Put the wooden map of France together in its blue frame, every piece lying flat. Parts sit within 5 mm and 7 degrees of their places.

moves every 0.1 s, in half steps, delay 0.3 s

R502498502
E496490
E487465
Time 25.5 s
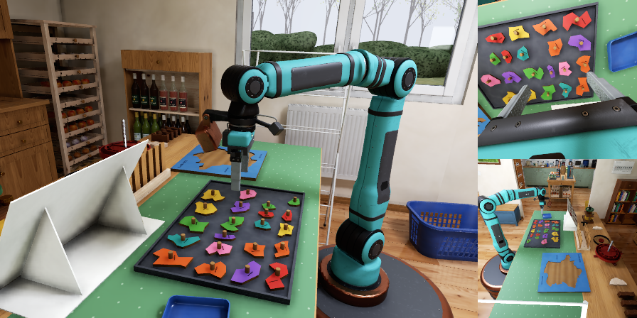C519 R504576434500600500483500402110

E475431
E464402
E459388
E461395
E471422
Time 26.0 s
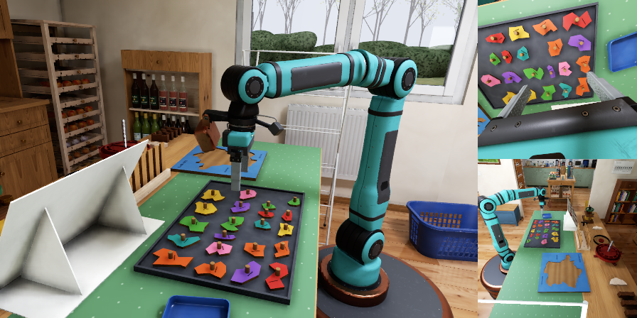C519 R504576434500600500483500402110

hold
hold
hold
hold
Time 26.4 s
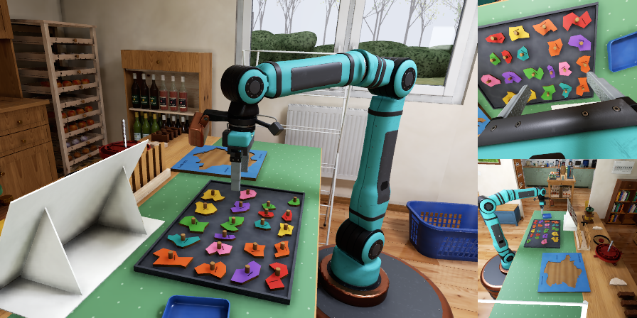C519 R504576434500600500482500402110

hold
hold
hold
E506508
E521531
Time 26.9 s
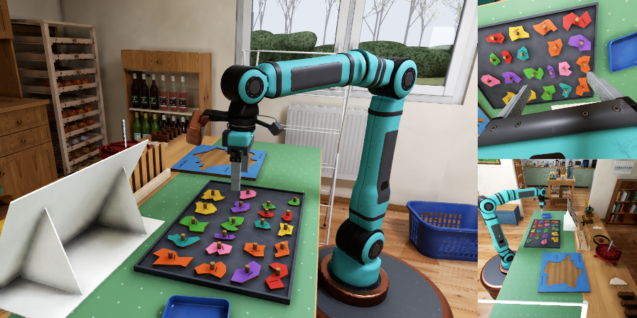C519 R504576434500600500482500402110

E543565
E566598
E581621
E585628
E577616
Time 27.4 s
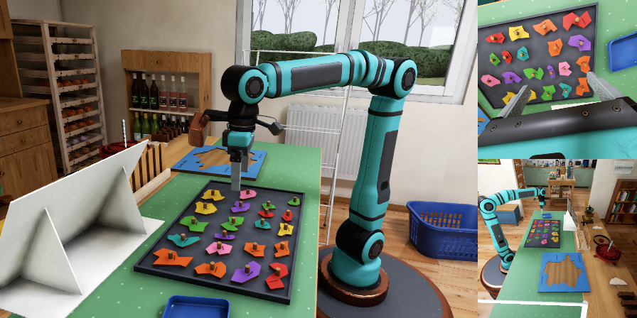C519 R504576434500600500482500402110

E558588
hold
hold
hold
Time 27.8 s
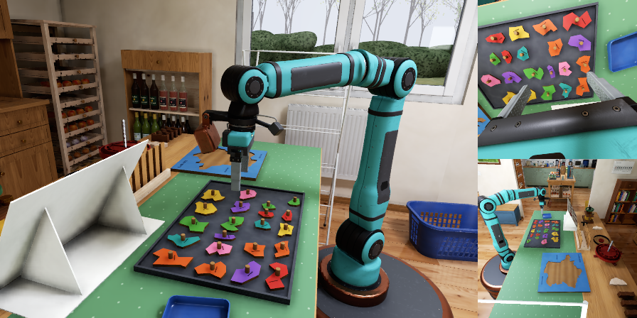C519 R504576434500600500483500402110

hold
hold
hold
hold
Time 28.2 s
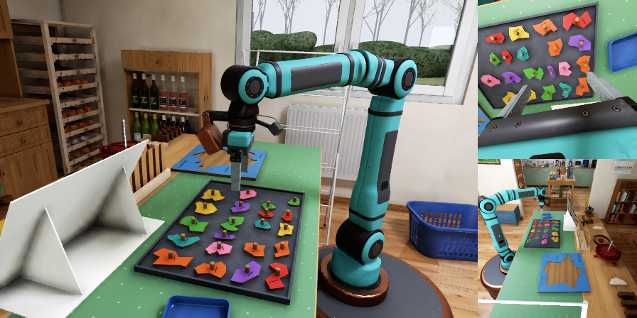C519 R504576434500600500483500402110

R512496512500498500460
R523496524500496500460
R540496544500492500460
R552498556500488500460
R563498567500486500467
R568500571500486500500
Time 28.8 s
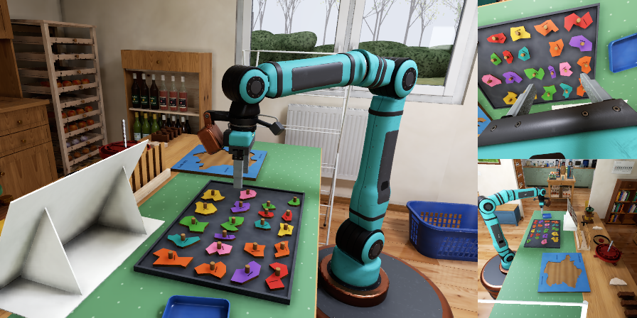C519 R505576436500600500483500401076

R569510575500488500500
R569526576500488500500
R568548575500486500500
R570566574500486500500
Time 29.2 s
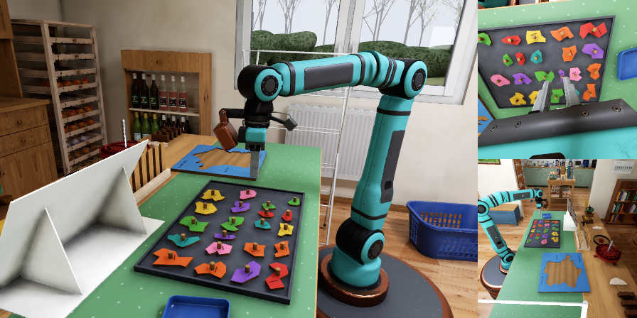C519 R515576446500600500491500400024

R568580574500486502500
R569588573500486502500
R567590573500486502500
R566592568500488500500
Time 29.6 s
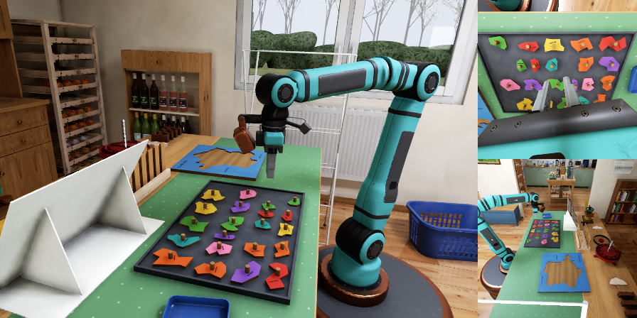C519 R526584459500600500499500400024

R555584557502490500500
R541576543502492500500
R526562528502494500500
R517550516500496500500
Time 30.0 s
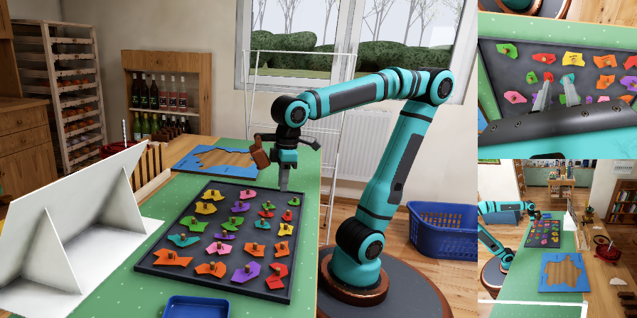C519 R538600472500600499507499400024

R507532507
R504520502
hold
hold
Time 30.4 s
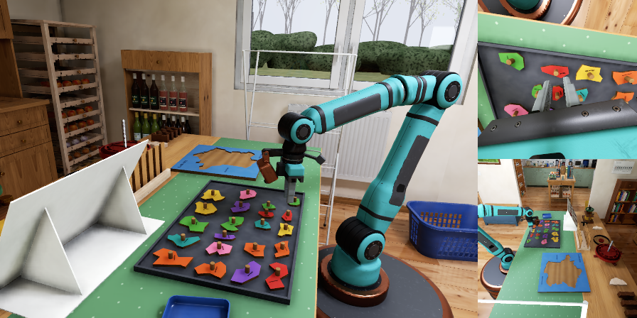C519 R543612478500600500511500401024

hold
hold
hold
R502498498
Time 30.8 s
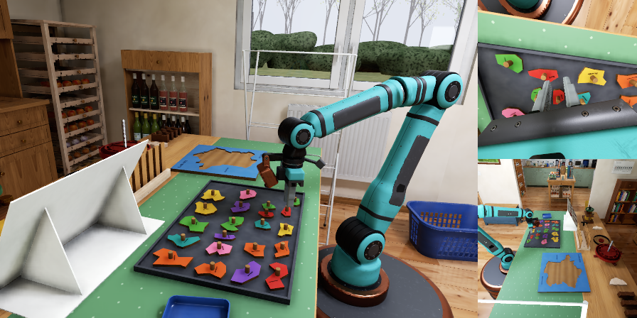C519 R544615478500600500512500401024

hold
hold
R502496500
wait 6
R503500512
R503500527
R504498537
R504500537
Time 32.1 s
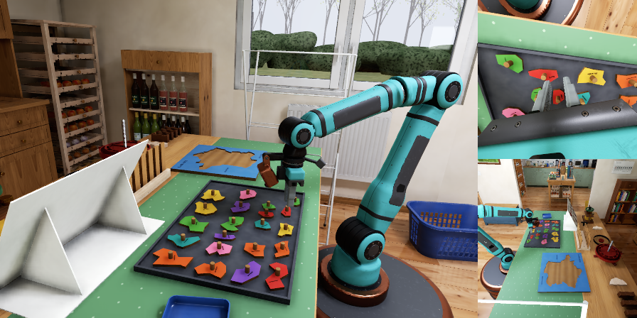C519 R544614478500600500512500401024

R505510527
R504522517
R503532508
R500534504
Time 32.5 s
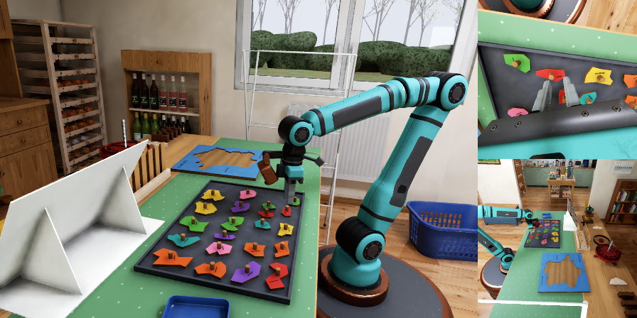C519 R544614484500600499512499401024

R500534500
R500528500
R502522500
R502514500
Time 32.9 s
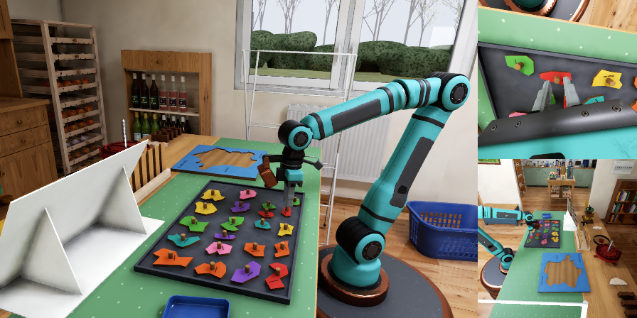C519 R544619486500600500512500401024

hold
hold
hold
R502500500500500500476
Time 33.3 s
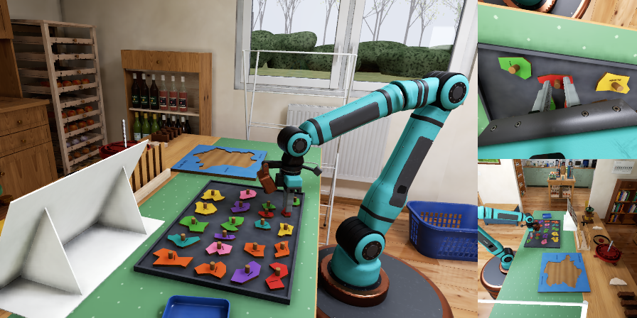C519 R544624486500600500512500401024

hold
hold
hold
R500498500
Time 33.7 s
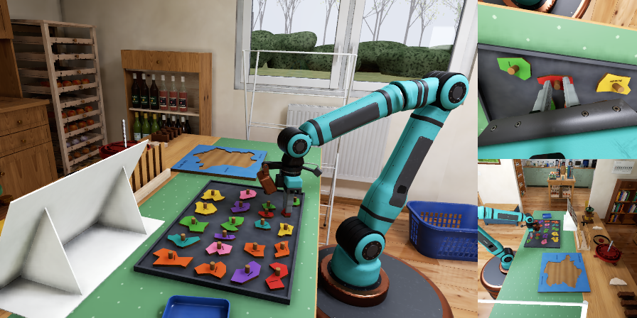C519 R544624486500600500512500401012

R500494500
R500486500
R500470502
R497458506
R488450519500502500500
R478452536500504500500
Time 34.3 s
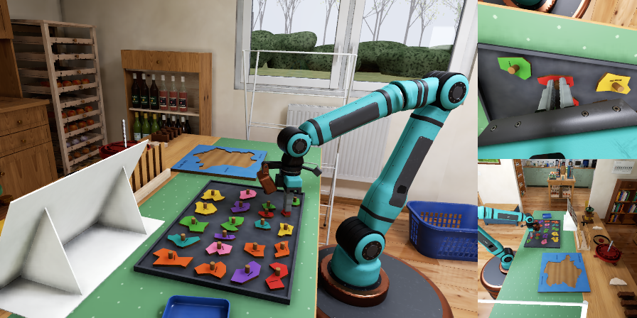C519 R544623486500600500512500401010

R461460560500506500500
R447468579502506500500
R436478596502508500500
R431484604502508500500
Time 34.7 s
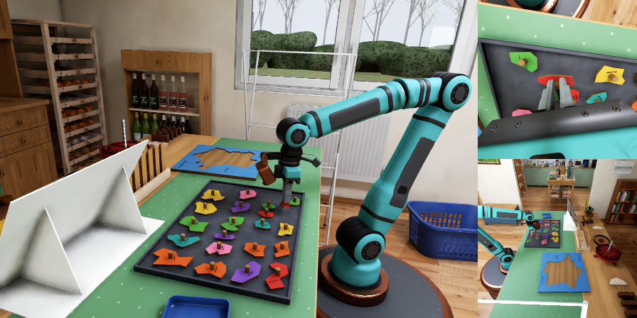C519 R542616489500600499511499401010

R429492609502508500500
R429496610502506500500
R428498611502508500500
R427498611502508500500
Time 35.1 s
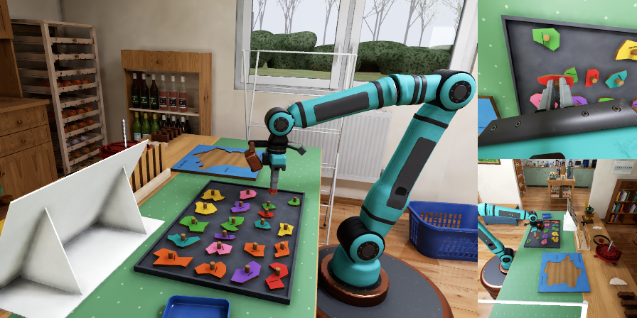C519 R532611504500600499506499400010

R429498610502508500500
R428500611502506500500
R430500610502506502500
R429500610502508502500
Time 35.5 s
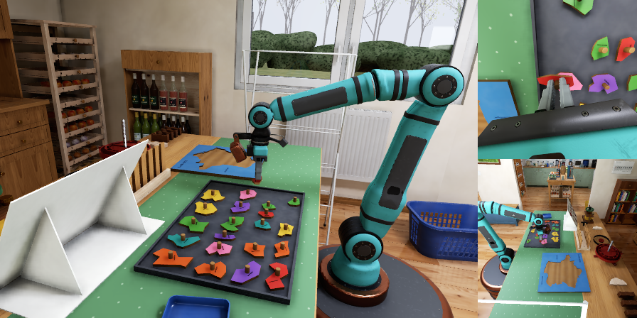C519 R519611523500600499501499400010

R428498609502508502500
R427498610502508500500
R428498609502506500500
R430500610502508500500
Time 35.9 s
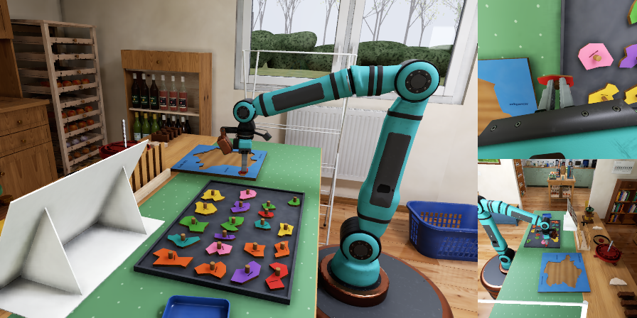C519 R507611542500600499497499400010

R429500609502508500500
R428500608502508500500
R427498609502506500500
R428498608502506502500
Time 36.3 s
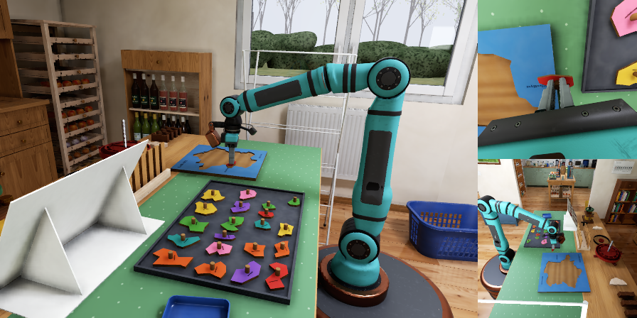C519 R494611561500600499493499400010

R429498608502508502500
R430498607502508502500
R429498608500508500500
R429498607500506500500
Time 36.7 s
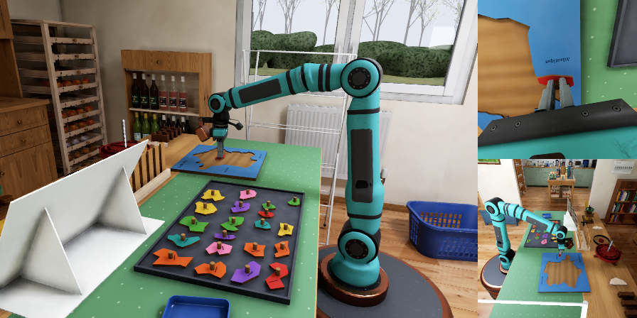C519 R481611580501600499488500401010

R428498606500508500500
R430498605502508502500
R436500595502508502500
R445504584502508502500
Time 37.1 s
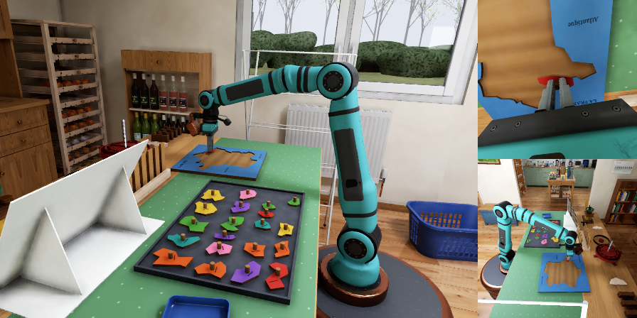C519 R469611600500600499484499401010

R456508564
R469512548502504500500
R482514529
R491516516500502500500
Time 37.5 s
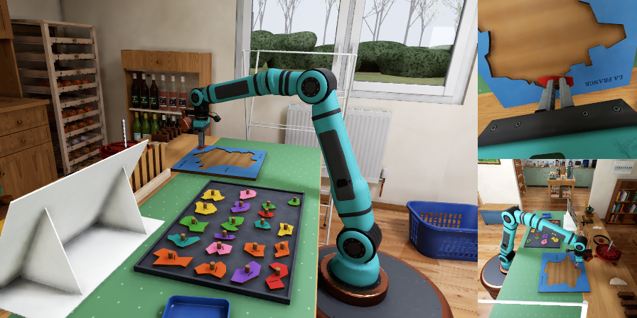C519 R457612617500600500479500402010

R496512507
R499510502
hold
hold
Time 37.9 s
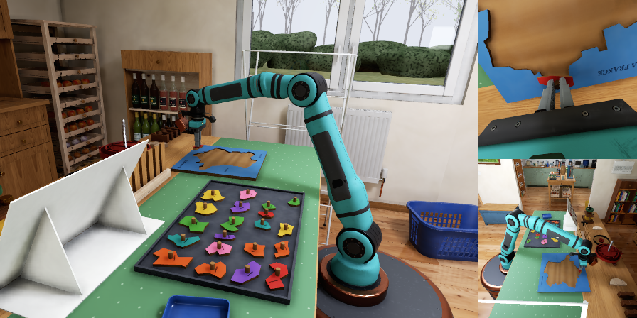C519 R452615624500600500477500403010

hold
hold
R501498498
R501498496
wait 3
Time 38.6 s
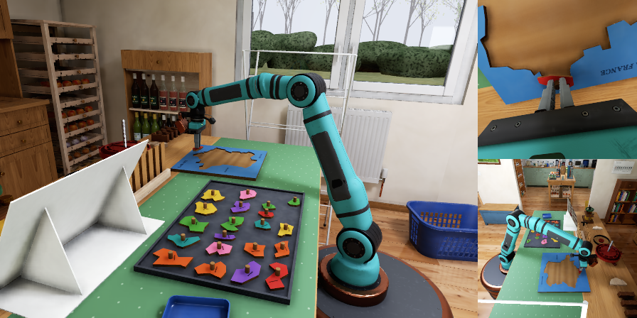C519 R452616625500600500477500403010

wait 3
R504506499
R506516499
R506522499
R504522499
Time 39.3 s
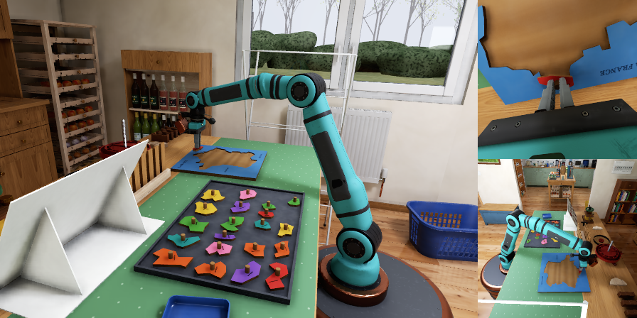C519 R452616624500600500477500403010

R504518499
R502512500
R501510498
R500508498
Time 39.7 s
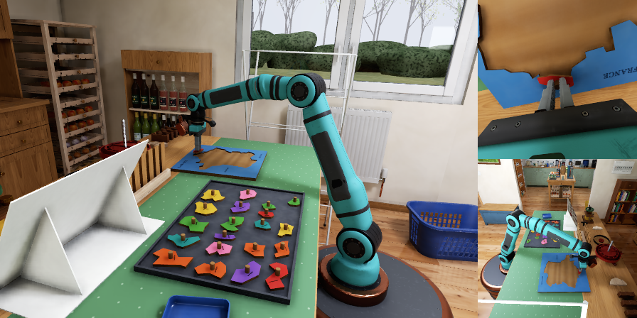C519 R453620624500600500477500403010

R501508498
R501506498
R501502498
R500500498
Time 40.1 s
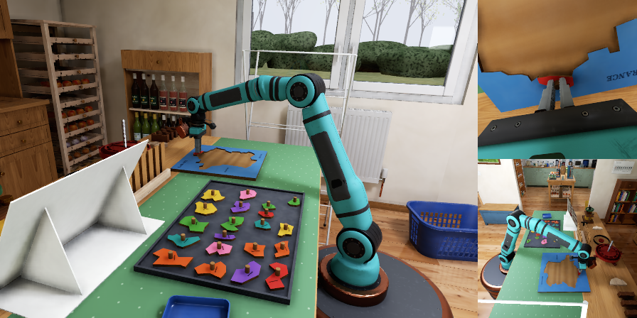C519 R453623624500600500477500403010

hold
hold
hold
hold
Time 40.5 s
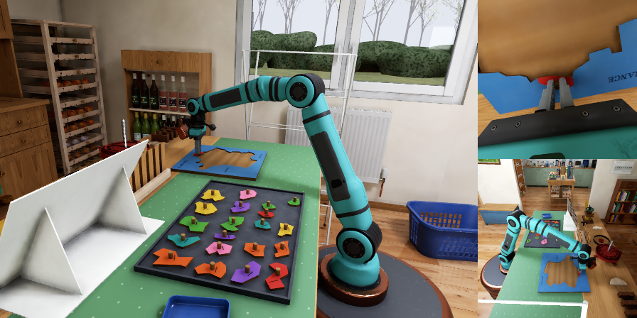C519 R453624624500600500477500403010

hold
hold
R502496500
hold
hold
R501496498500500500514
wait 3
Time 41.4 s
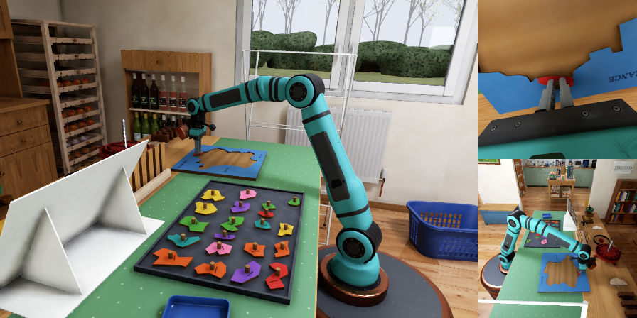C519 R453624625500600500477500403010

R501494498
R501488498
R503476497
R503462495
R508452484
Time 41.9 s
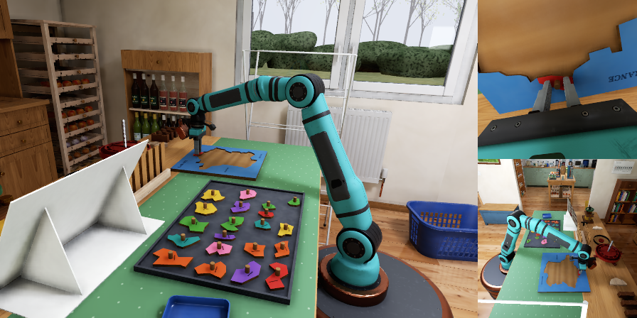C519 R453624625500600500477500403024

R513450468500498500500
R524456445500496500500
R535464422500494500500
R545470399500492500500
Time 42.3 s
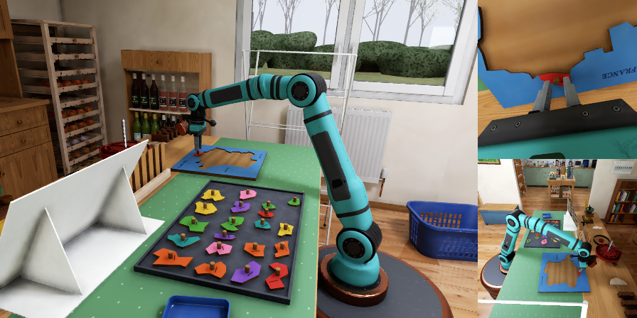C519 R453618623500600500477500403024

R550480382500492500500
R552488375500492500500
R555494373500494500500
R556496374500494500500
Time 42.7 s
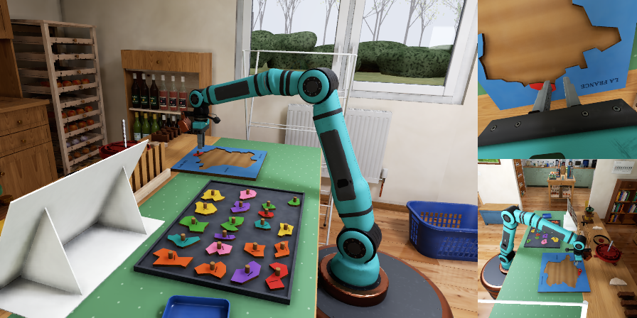C519 R459612609500600500480500402024

R555496373500494500500
R554496374500492500500
R553496373498492500500
R555498373498492500500
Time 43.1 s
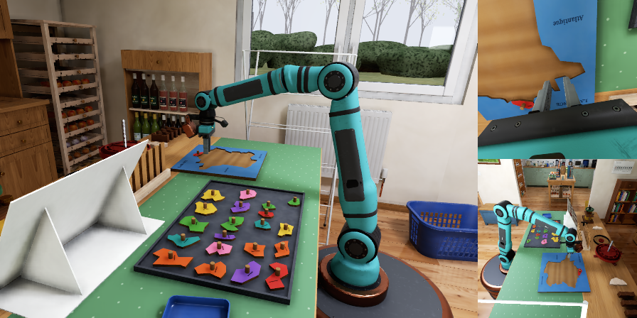C519 R468611588500600500484500401024

R554498372498494500500
R556498373500494500500
R555496374500494500500
R556496374500492500500
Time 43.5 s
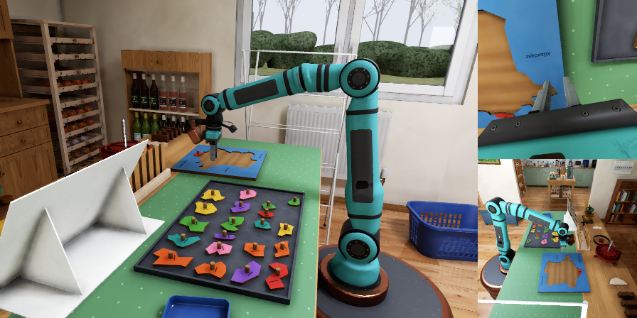C519 R478611566500600500489500401024

R556498375498492500500
R555498374498492498500
R554498374498494498500
R554498373498494500500
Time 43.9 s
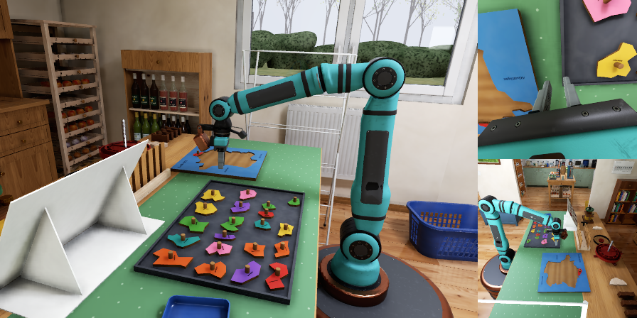C519 R487611544500600501493501400024

R555498374498494500500
R554498374498492500500
R554496375
R553496374498494500500
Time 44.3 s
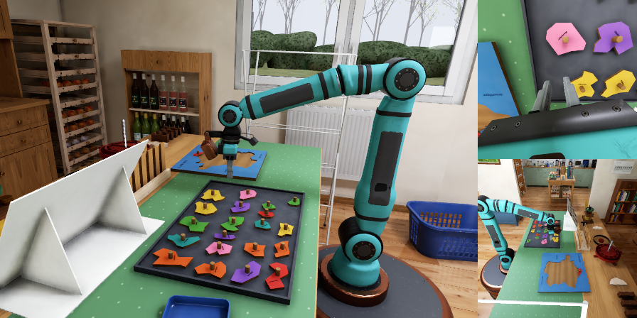C519 R496611521500600501497501400024

R554496372498494500500
R555498372498492500500
R554498373498492500500
R554498374498492500500
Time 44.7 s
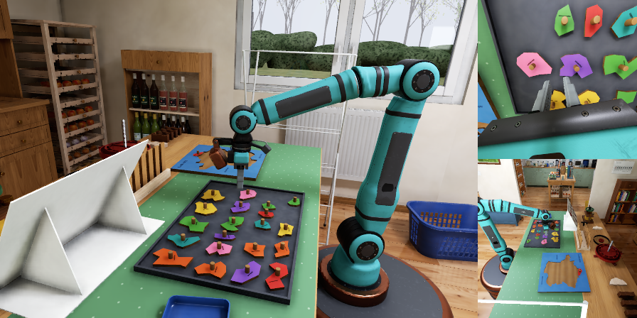C519 R506611500500600501501501400024

R554498374498494500500
R553496373498494500500
R555496373498494500500
R554496374498492500500
